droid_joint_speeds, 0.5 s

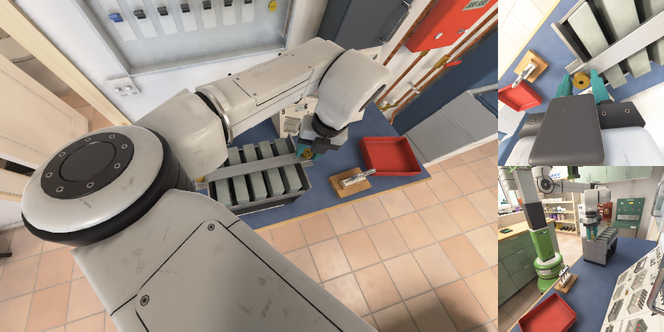R joints -61 83 99 110 -80 -84 142, 730 38 238, 0 0 -100, 20 98 0, 37. Torso joints 532. Camera 502 197 650, 41 1 -91, 3 -100 0

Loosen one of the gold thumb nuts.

[0.00, 0.00, -0.01, -0.01, -0.01, -0.02, 0.43, 0.80, -0.001]
